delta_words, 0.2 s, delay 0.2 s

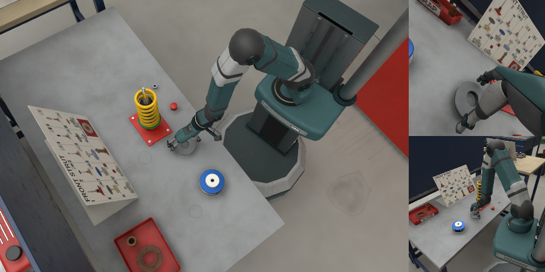R -3 1346 529, 0 100 0, -95 0 -32, 96, tips 15 -13 123, 22 106 124, 4 106 125. Base. Camera 1372, 5 92 39, 100 -6 0

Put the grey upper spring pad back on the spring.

R down 9 near 1 tipaway 0t500505501i499496501m500497500 B500500500
